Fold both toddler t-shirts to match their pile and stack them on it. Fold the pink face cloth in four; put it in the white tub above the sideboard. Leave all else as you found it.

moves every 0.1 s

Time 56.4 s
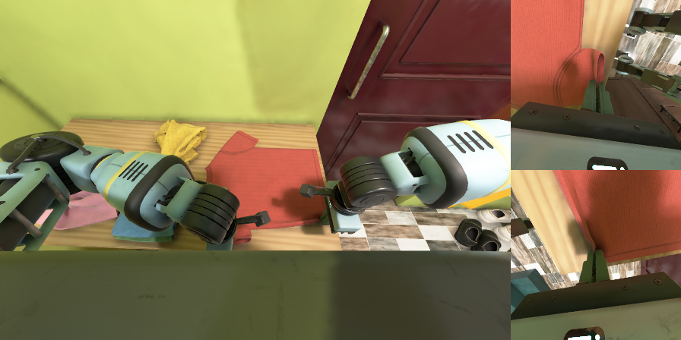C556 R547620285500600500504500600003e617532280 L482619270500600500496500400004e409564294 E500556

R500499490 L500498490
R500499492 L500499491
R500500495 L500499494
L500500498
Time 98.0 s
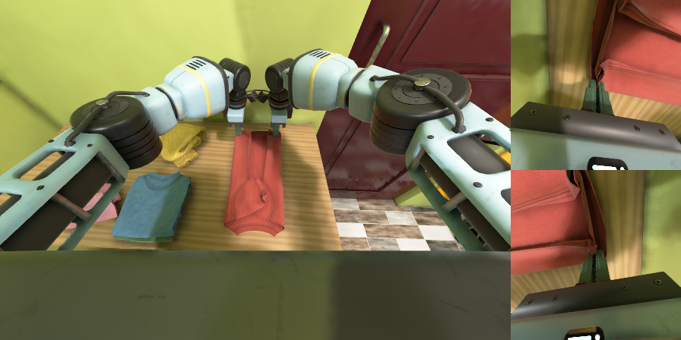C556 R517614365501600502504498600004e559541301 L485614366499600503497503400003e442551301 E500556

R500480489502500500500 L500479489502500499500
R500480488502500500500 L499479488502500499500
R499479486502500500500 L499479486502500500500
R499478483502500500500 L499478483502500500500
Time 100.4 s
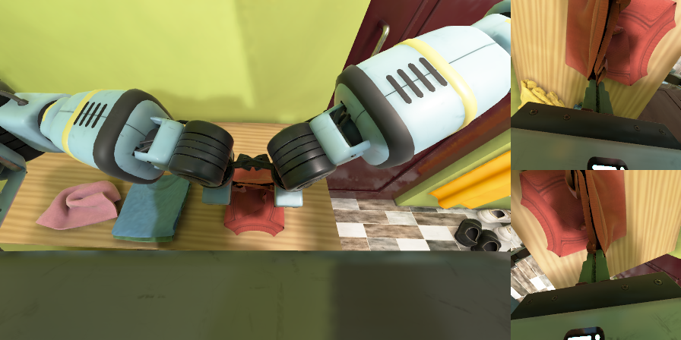C556 R514599298502595531503469595004e580508292 L482599299501595531496531405003e406542296 E500556

R499518480502500500500 L499518480502500500500e505508502
R499518482502500500500e482507506 L500518482502500500500
R499518483502500500500 L500518483502500500500
R499517485 L499518485
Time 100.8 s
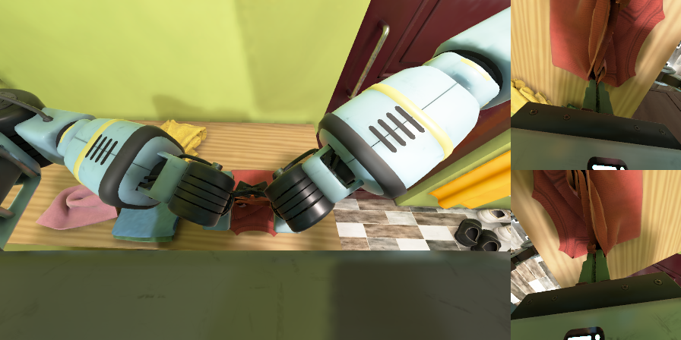C556 R514607290502594534504466594004e573511295 L482606291501594534496534406003e408547297 E500556

R500519487 L499519487
R500518489 L500518489
R500516490 L500516490
R500510494 L500510494
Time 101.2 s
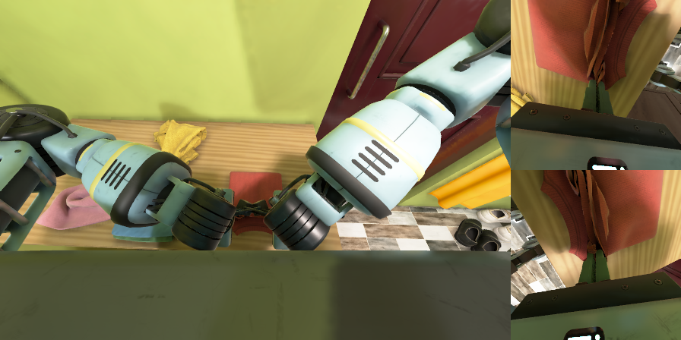C556 R514614285502594534504466594004e568518298 L481614286501594534496534406003e410553297 E500556

L500504497
hold
R500500500
hold
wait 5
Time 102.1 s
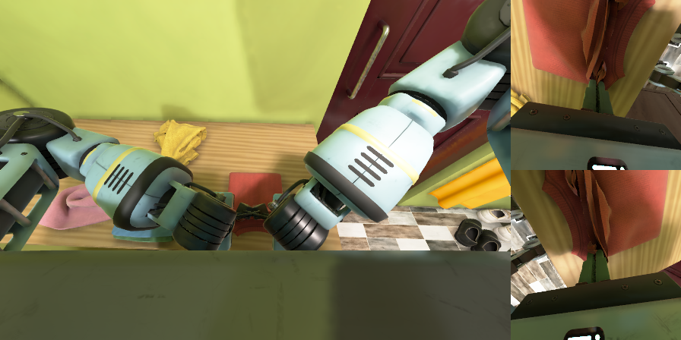C556 R514615285502594534504466594004e568519298 L481615286501594534496534406003e411554297 E500556

R500502499503500500500 L500502500503500500500
R500504499505500499500 L500504499505500499500
R500505498506500499500 L500505498506500499500
R500504498506500500500 L500504498506500500500
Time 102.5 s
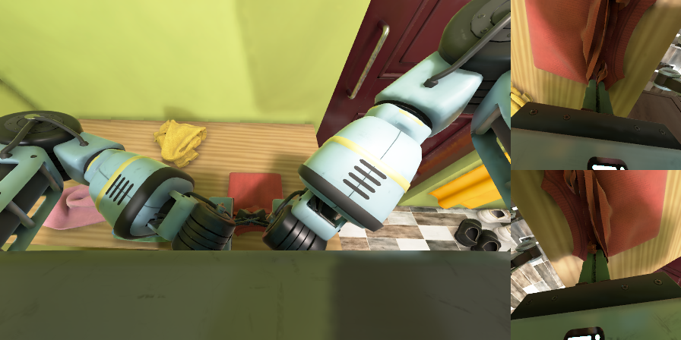C556 R514617284502591540503459591004e564521299 L481617285501591540497540409003e412555297 E500556

L500503499504500500500
hold
hold
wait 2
R500501500500500500514 L500500500500500500515
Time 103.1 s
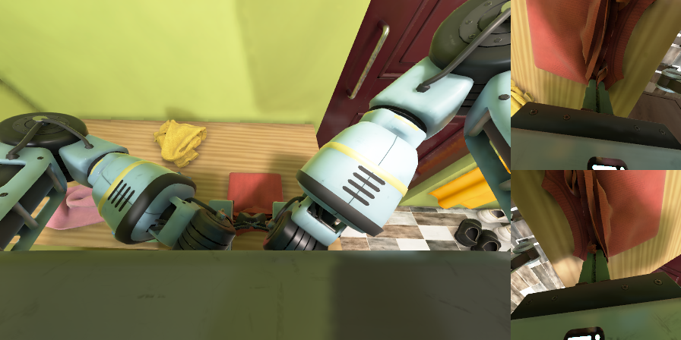C556 R514617284502591542503458591004e562522299 L481617285501591542497542409003e413556297 E500556

hold
R500500500
hold
R500499498 L500499498
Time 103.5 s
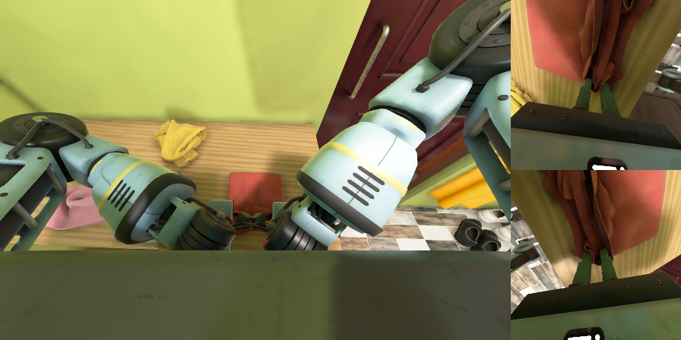C556 R514617284502591542503458591018e562522299 L481617285501591542497542409018e413556297 E500556

R500499495499500500500 L500498494499500500500
R500498492497500500500 L500498492497500500500
R499496492495500500500 L500497492495500500500
R499495493493500500500 L500495493493500501500
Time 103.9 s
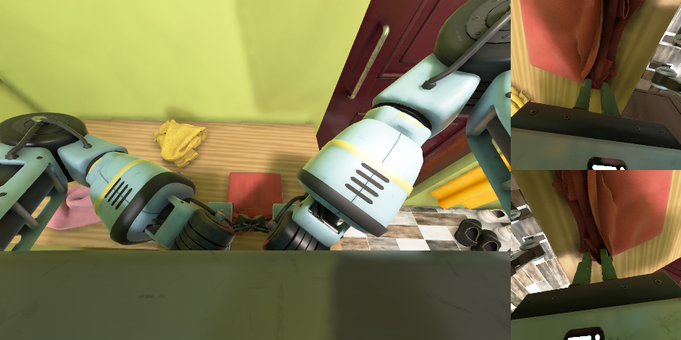C556 R514616281502593537503463593018e563521299 L481616282501593537497538407018e413556297 E500556

R500494494492500500500e510492498 L499494495492500501500
R500493496492500500500e512490497 L500493496492500500500e495496498
R500493498492500501500e514491497 L500493498492500500500e493493500
R500494498491500501500 L500494499491500500500e493492500
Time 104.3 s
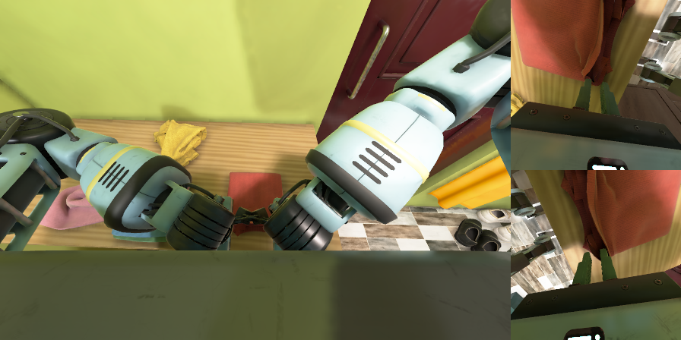C556 R514613279501597526503474597018e568518298 L481613280501597526496526403018e411554297 E500556

R500492500491500500500 L500492500491500501500e493492499
R500493500492500500500 L500493500491500501500
R500494501492500501500 L500493501492500500500
R500495501493500501500 L500494501493500500500
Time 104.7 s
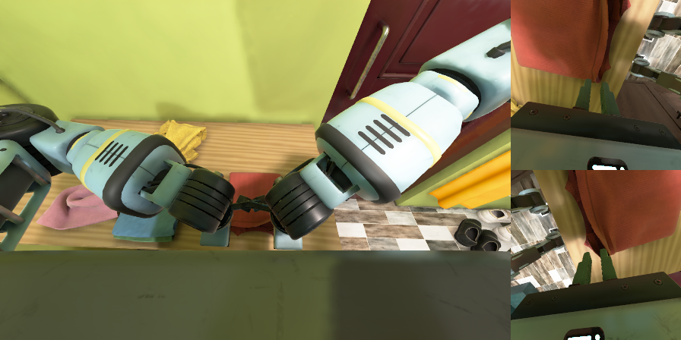C556 R514610279501599514503486599018e574516297 L481610281500599514496514401018e408552296 E500556

R500494501494500500500 L500495501494500500500
R499496501496500500500 L500496500496500500500
R499498500
hold
hold
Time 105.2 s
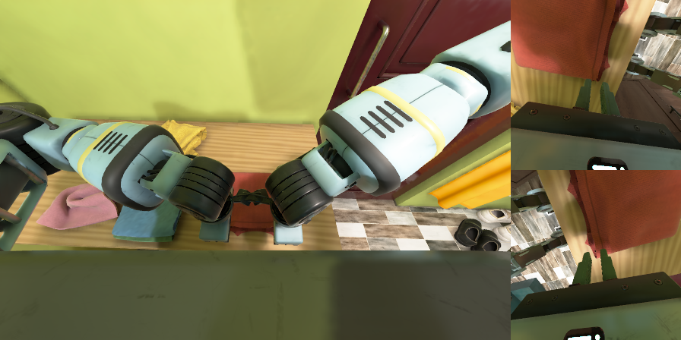C556 R513609279501600509503491600018e577516296 L481609281500600509496509400018e407551296 E500556

hold
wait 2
R500501501500500500540 L500501502500500500540
R500501503500500500540 L500501503500500500540
R500502504500500500539 L500502504500500500540
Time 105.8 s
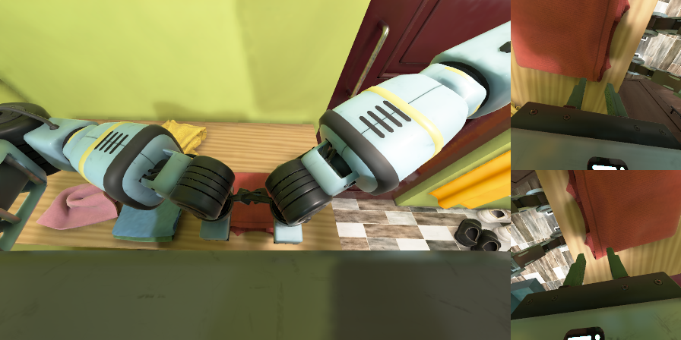C556 R513609280501600509503491600046e577516296 L481609281500600509496509400042e407551296 E500556

R500502504 L500502503500500500529
R500503503 L500503503
R500505502 L500505503501500500500
R500506501 L500506502
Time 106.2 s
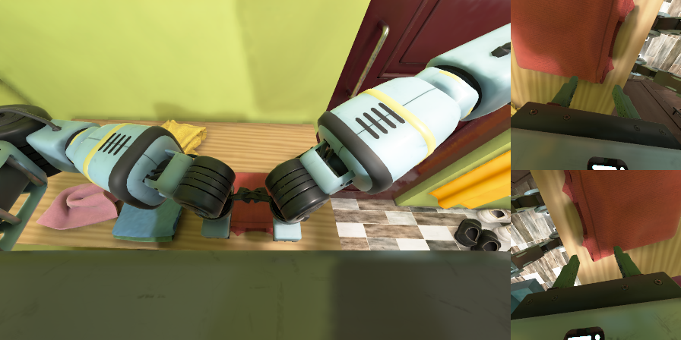C556 R513611281501600509503491600064e577517296 L481611283500600510496510401064e406552296 E500556

R500507501 L500507500
R500509500 L500509500
R500511500 L500511500
R500512500 L500512500
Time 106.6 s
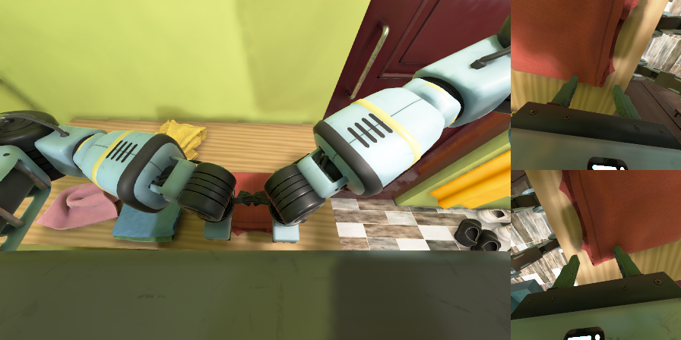C556 R513615281501600509503491600064e576520297 L481615283500600510496510401064e406554295 E500556

R500512500 L500512500
R500511500e496505502 L500511500
R500510500 L500510500
R500506500 L500506499
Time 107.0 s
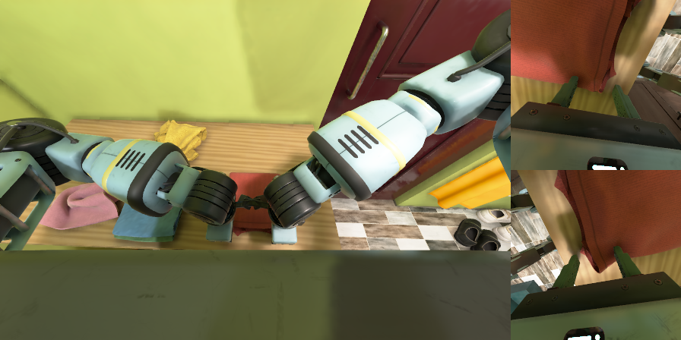C556 R513620282501600509503491600064e575523299 L481620283500600510496510401064e406557295 E500556

hold
L500500500
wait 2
R500502500 L500501500
R500503500 L500503500
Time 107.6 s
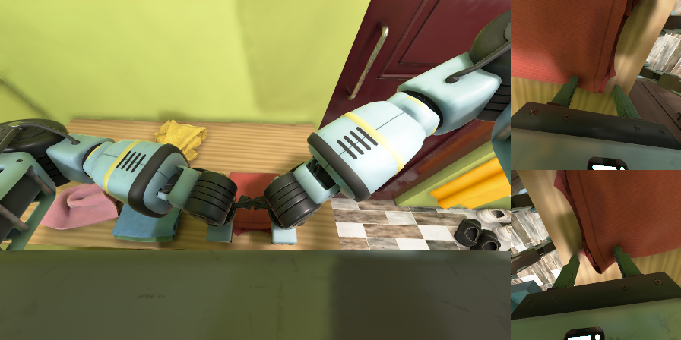C556 R513620282501600509503491600064e575524299 L481620283500600510496510401064e406558295 E500556

hold
hold
hold
R500502500 L500501500
L500502500
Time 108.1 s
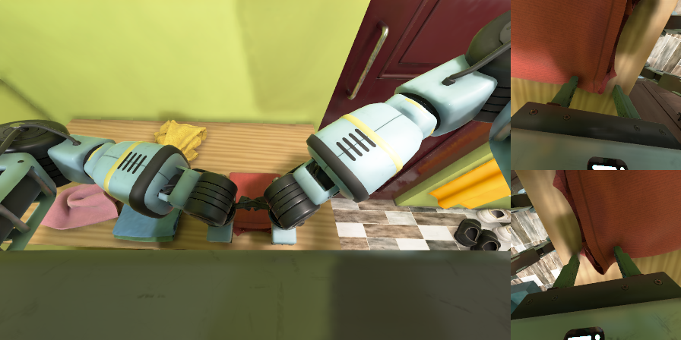C556 R513621282501600509503491599064e575524299 L481621283500599510496510401064e406558295 E500556

R500502500
hold
hold
R500502500502500500484 L500502500501500500484
R500502500503500500500 L500502500503500500500
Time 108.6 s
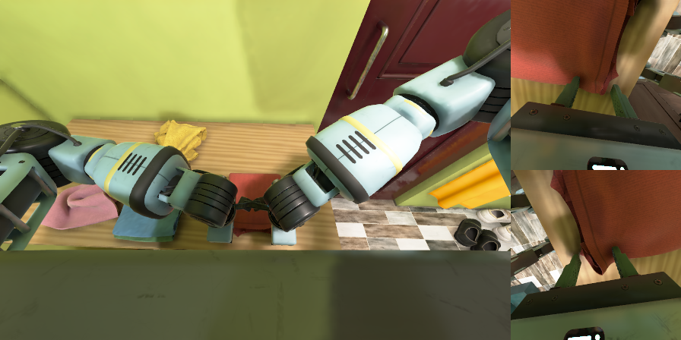C556 R513621282501599511503489599058e574524299 L481621283500599511496511401057e406558295 E500556

R500502499502500500500
L500502499500500500497
L500502499499500500490
hold
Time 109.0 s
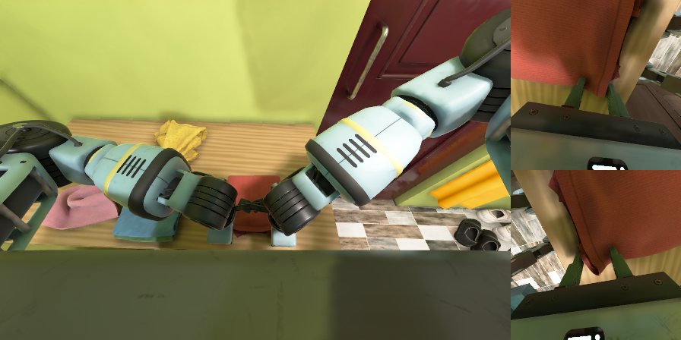C556 R513621282501599513503487599048e573524299 L481621283500599513496513401039e407558295 E500556

L500502499499500500509
hold
L500502500500500500500
hold
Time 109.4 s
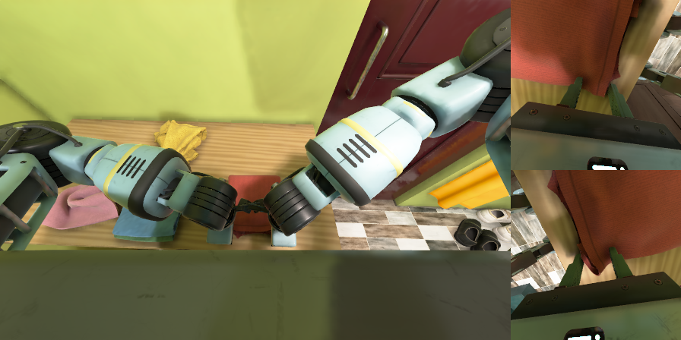C556 R513621282501599513503487599048e573524299 L481621283500599513496513401048e407558295 E500556

hold
R500501500502500500490 L500502500502500500490
R500501500504500500490 L500501500504500500490
R501502500502501500495 L500501499502500500495
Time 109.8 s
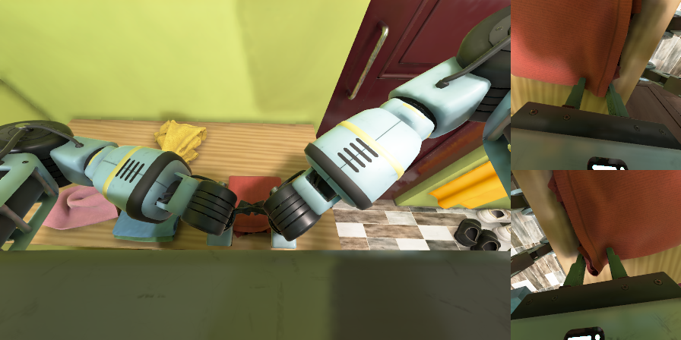C556 R513621282500598517503483598036e572524299 L481621283501599517496517402034e407558295 E500556

R501502499
L500502500500500500500
hold
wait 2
R501502499503500499490 L499502500502500500490
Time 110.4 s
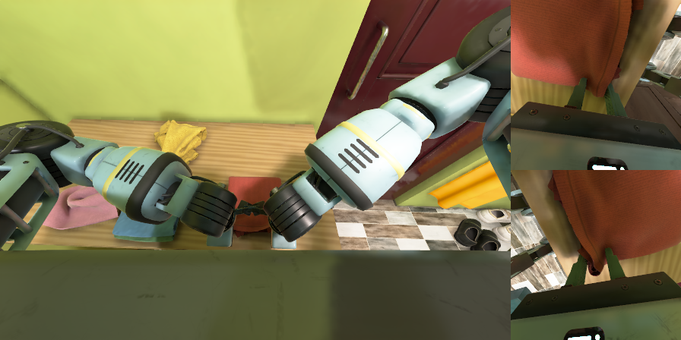C556 R513621282500598517504483598034e572524299 L481621283501598518496518402033e407558295 E500556

R501501499505500499490 L499501500505500500490
R500502499503500499497 L500501499504500500496
L500502499
R501502500500500500500
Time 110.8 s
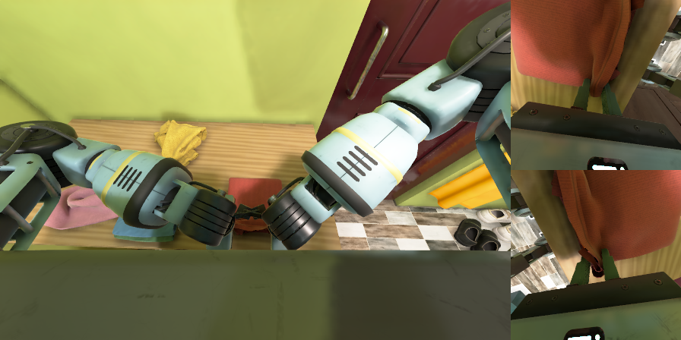C556 R513621282501597523504477597022e570524300 L481621283501597523497523403022e408559295 E500556

hold
hold
hold
R500502499499500500490 L500502500499500501490
R500502499499500500490 L500502499499500501490
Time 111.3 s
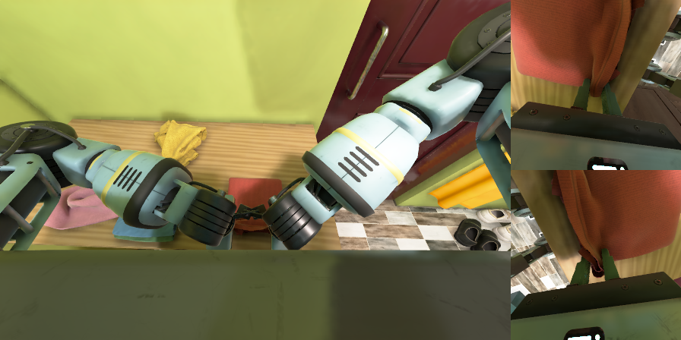C556 R513621282501597523504477597022e570524300 L481621283501597523497523403022e408559295 E500556

R501502500499500500490 L500502499500500500490
R501503499499500499493 L499503499500500500493
R501503499499500499493 L499502500499500500493
R501504499499500500495
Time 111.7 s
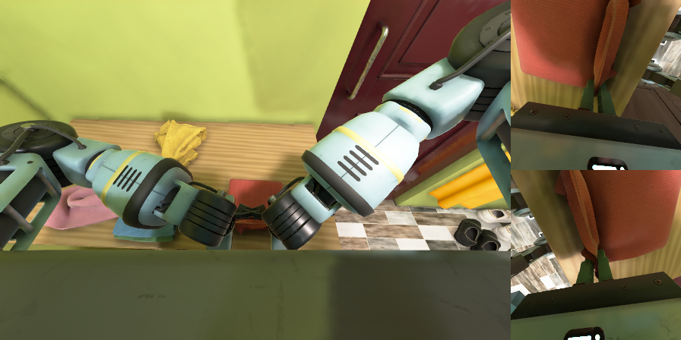C556 R513620282501597523504477597009e570524300 L481620283501597523496523403008e408559295 E500556

hold
hold
hold
R501499500498500499500 L500498501498500501500
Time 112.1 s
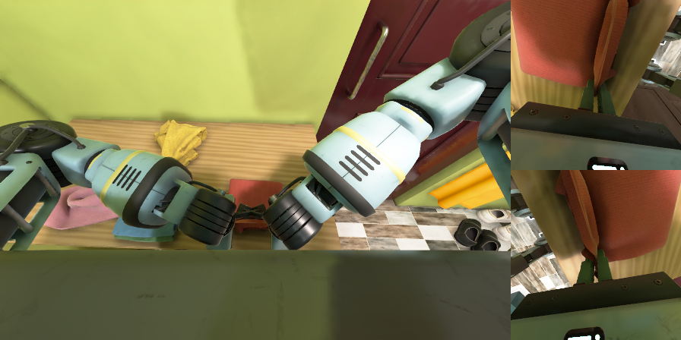C556 R513620282501597523504477597008e570524299 L481620283501597523496523403008e408559295 E500556

R501493502497500500500e505490497 L500492503497500501500e499490503
R501488505496500500500 L500488505497500500500
R500485506496500500500 L500485507496500500500
R500482508496500500500 L500482508496500500500
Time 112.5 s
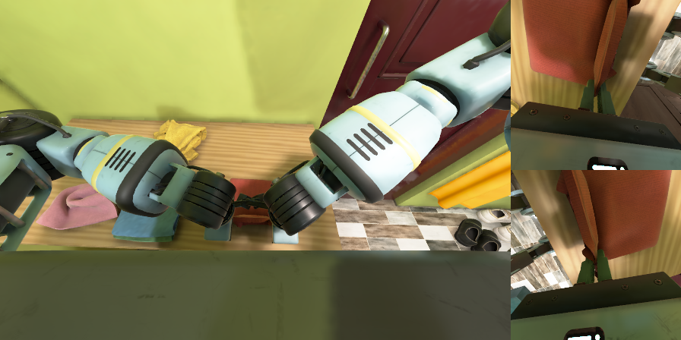C556 R513614284501598518503482598007e573519298 L481614285500598517496517402008e407554296 E500556

R500481509495500500500 L500481509496500500500
R500479511496500500500 L500479511496500500500
R501479512496500500500 L500479512496500500500
R501478514497500500500 L501478514496500501500
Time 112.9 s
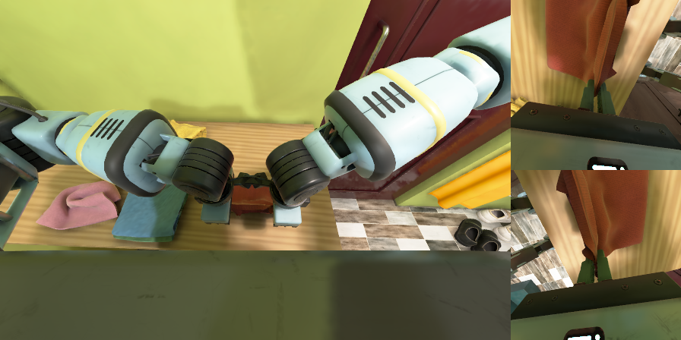C556 R514605289501599511503489599007e579513295 L481605290500599512496512401008e405548296 E500556

R501478516497500500500 L501477516497499501500
R500477517496501500500 L501476517497499500500
R500476517496501500500 L500476517496500500500
R500475515497500500500e509489493 L500476515
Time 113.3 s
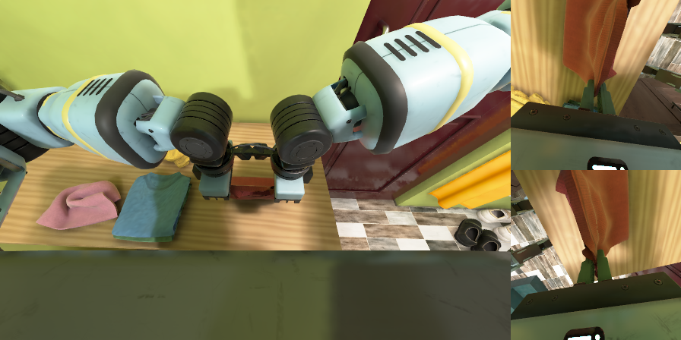C556 R514594296501600506504494600007e585510292 L482594297500600506496506400008e405542296 E500556

R501475513497500500500 L501475513497500500500
R501475512498500500500 L500474512
R500475511498500500500 L500474511498500500500e503484500
R500475510498500500500 L500476510498500500500e504485500
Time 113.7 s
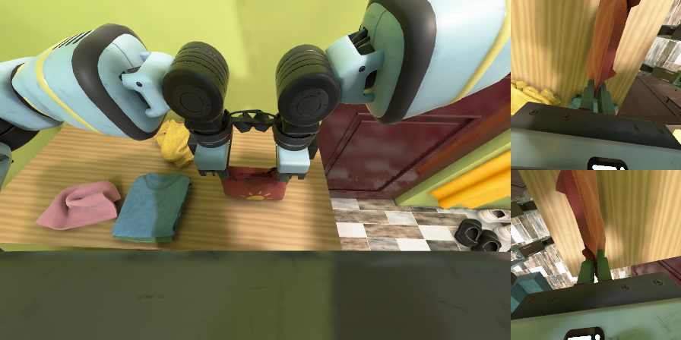C556 R514583301501600503504497600007e587506289 L482583302500600503496503400008e405536296 E500556

R500476509498500500500 L500477509498500501500e503486500
R501478508 L501478508
R501480507499500500500 L501479507499500500500
R500482505499500500500 L500482505498500500500
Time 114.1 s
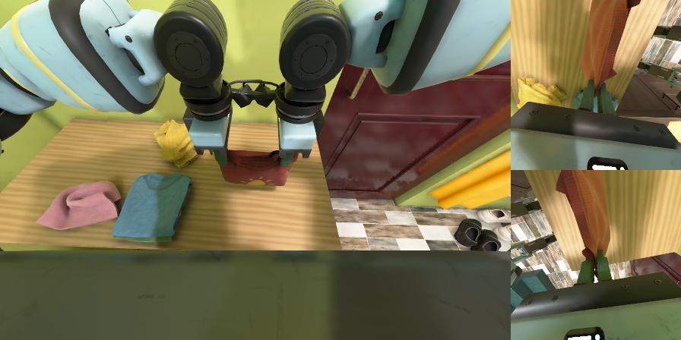C556 R514574304500600501504499600007e588504288 L482574305500600501496501400008e406531296 E500556

R499484504499500500500 L499484504
R500491502499500500500 L500491503
R500497501 L500497501
L500500500
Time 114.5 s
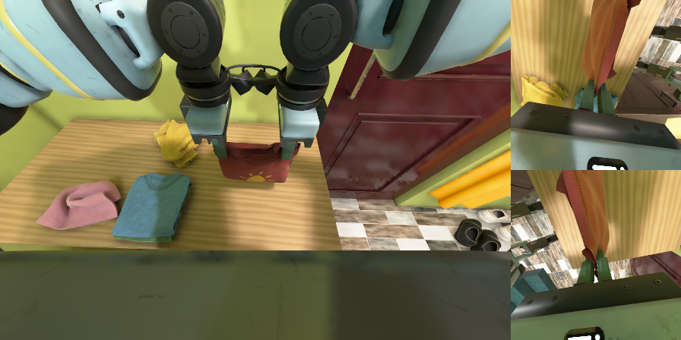C556 R514570305500600500504500600007e589503287 L482570306499600500496500400008e407529296 E500556

hold
hold
hold
hold
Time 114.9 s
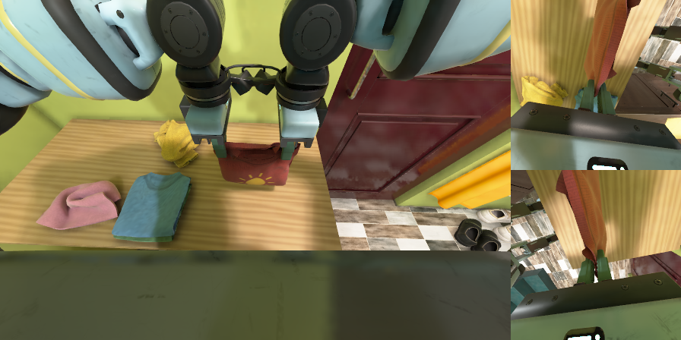C556 R514570305500600500504500600007e589503287 L482570306499600500496500400008e407529296 E500556

hold
hold
hold
hold
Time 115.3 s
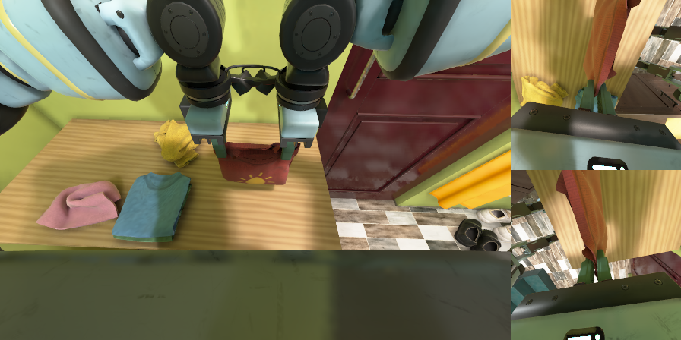C556 R514570305500600500504500600007e589503287 L482570306499600500496500400008e407529296 E500556

hold
hold
hold
hold
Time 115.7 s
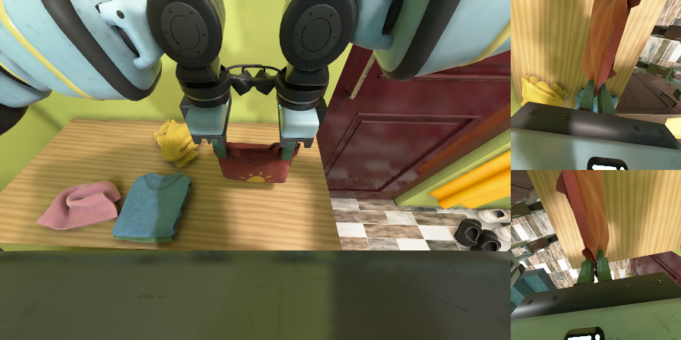C556 R514570305500600500504500600007e589503287 L482570306499600500496500400008e407529296 E500556

hold
hold
B500501502
B500502505
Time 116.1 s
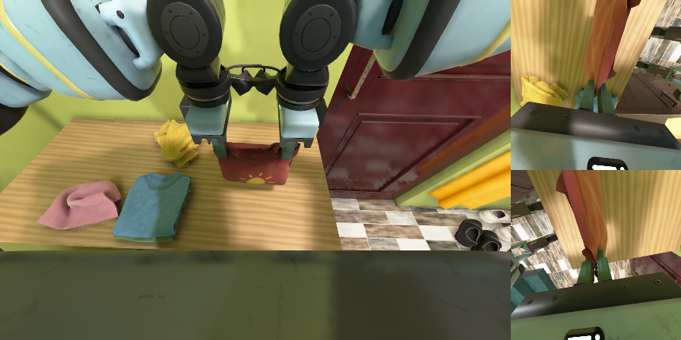C556 R514570305500600500504500600007e589503287 L482570306499600500496500400008e407529296 E500556

B501504508
B501505510
B501506511
B502506513
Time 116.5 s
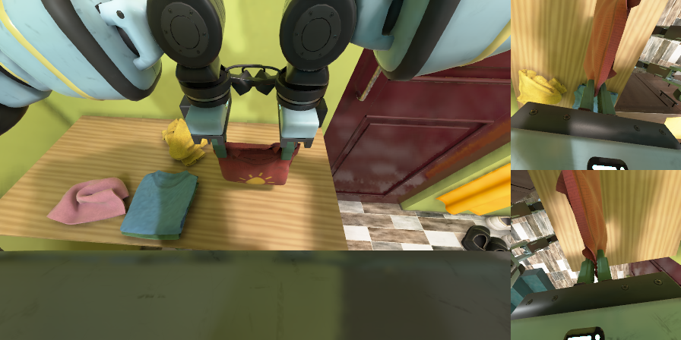C556 R514570305500600500504500600007e589503287 L482570306499600500496500400008e408529296 E500556

B502507515
B502508516
B501508517
B501508517
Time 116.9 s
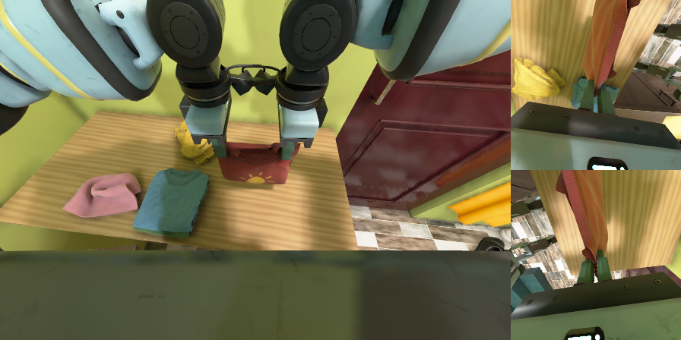C556 R514570305500600500504500600007e590503286 L482571306499600500496500400008e408529296 E500556

B502508517
B502508516
B502508515
B501507514
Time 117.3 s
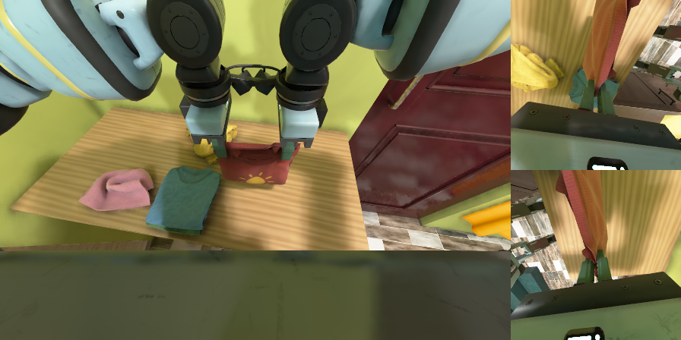C556 R514571305500600500504500600007e589503286 L482571306499600500496500400008e408529296 E500556

B501506512
B501505510
R501500500 B501503507
B501502505
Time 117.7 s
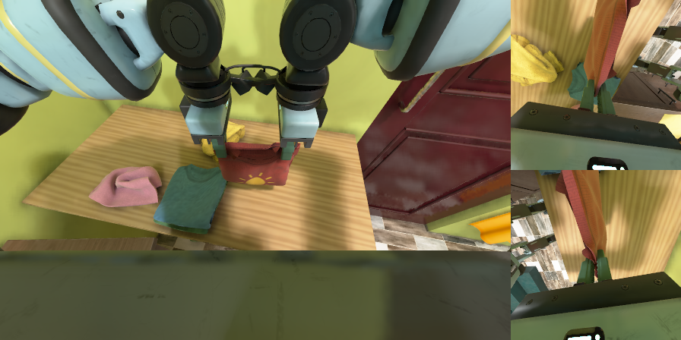C556 R514570305500600500504500600007e589503287 L482571306500600500496500400008e408529296 E500556

hold
hold
B500501501
B500501502
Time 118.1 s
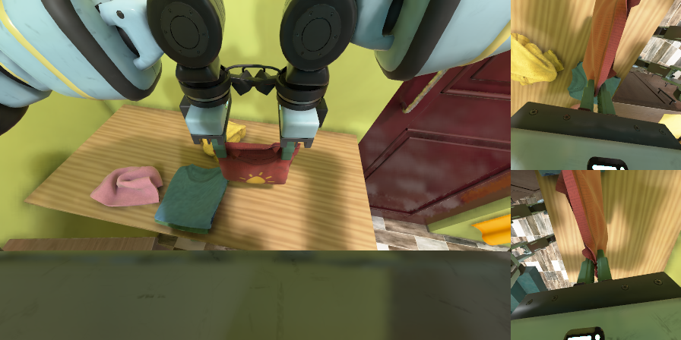C556 R514570305500600500504500600007e589503287 L482570306499600500496500400008e407529296 E500556

B500502503
B500502504
B500502505
B501503506
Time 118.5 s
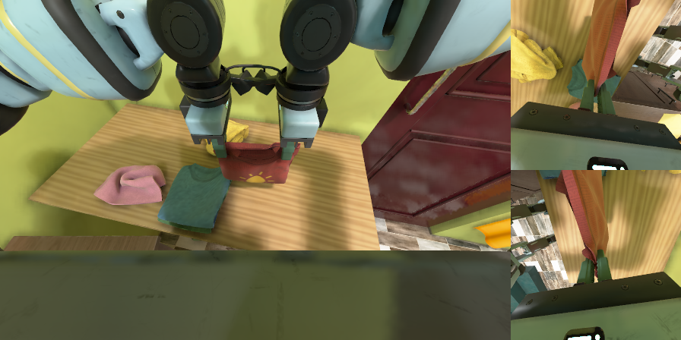C556 R514570305500600500504500600007e589503287 L482570306499600500496500400008e407529296 E500556

B501503506
B501503507
B501504508
B501504508
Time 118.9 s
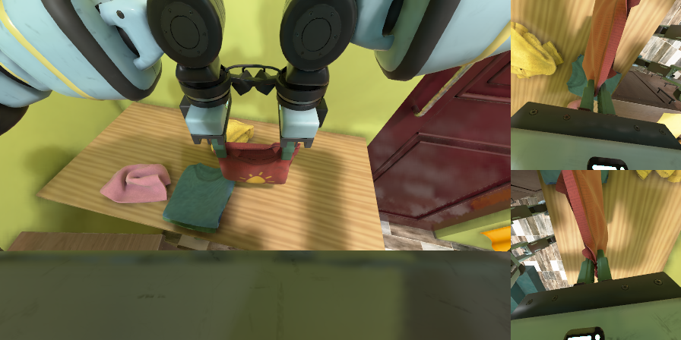C556 R514570305500600500504500600007e589503287 L482570306499600500496500400008e407529296 E500556

B501504508
B501504508
B501504509
B501504509
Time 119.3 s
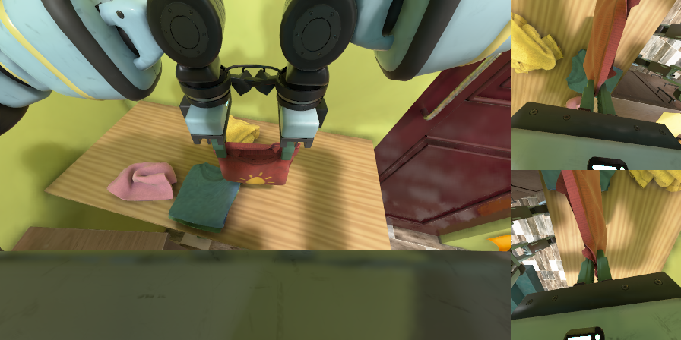C556 R514570305500600500504500600007e589503287 L482570306500600500496500400008e408529296 E500556

B500500499
B497495486
B496491478
hold
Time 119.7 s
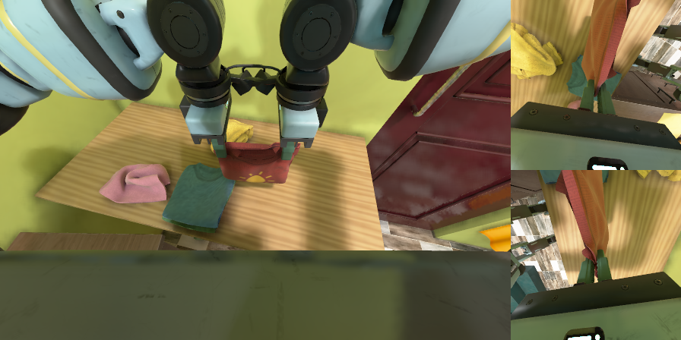C556 R514570305500600500504500600007e588503288 L482570306499600500496500400008e406529296 E500556

hold
hold
hold
hold
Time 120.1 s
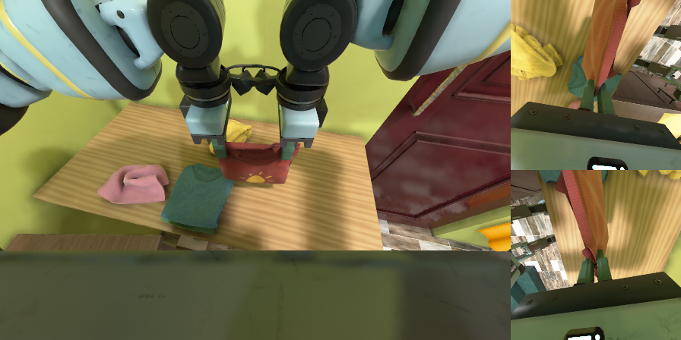C556 R514570305500600500504500600007e589503287 L482571306500600500496500400008e408529296 E500556

hold
hold
hold
hold
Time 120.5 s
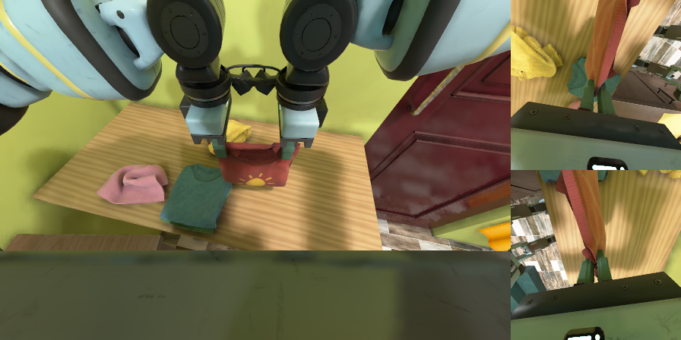C556 R514570305500600500504500600007e589503287 L482571306499600500496500400008e407529296 E500556

hold
hold
hold
hold
